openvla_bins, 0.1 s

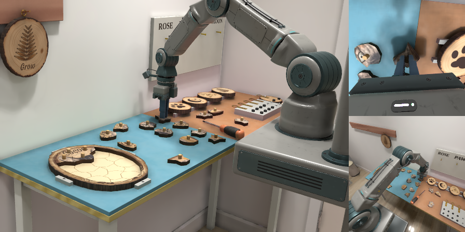R -41 -5 1745, -6 95 30, 43 -24 87, 9. Base. Camera 1331, 6 -95 -30

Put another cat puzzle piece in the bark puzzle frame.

128 118 123 128 130 128 1 128 128 128
